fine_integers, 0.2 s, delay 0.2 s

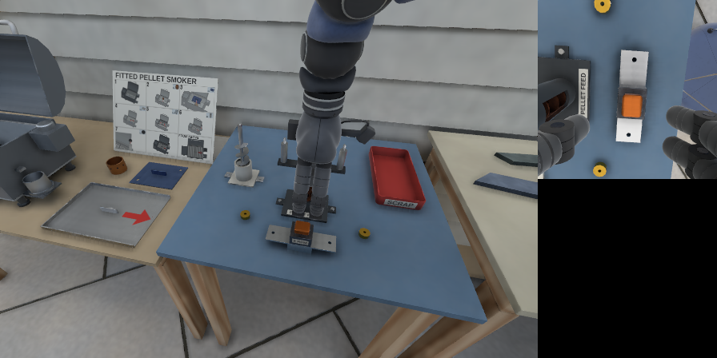R 494 89 162, 0 0 -100, -99 -17 0, 68, tips 0 -46 177, 15 44 178, -15 44 178. Base. Camera 133 29 508, 70 29 -65, 37 -93 0
49380,8865,16214,-23981,20235,-12,6778,0,-4593,17664,1517,4446,17813,-1517,4423,17795,0,0,0

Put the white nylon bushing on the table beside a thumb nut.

54509,9986,23314,-24020,20280,-16,6856,0,-4670,17663,1517,4481,17818,-1517,4515,17798,-2,0,-4
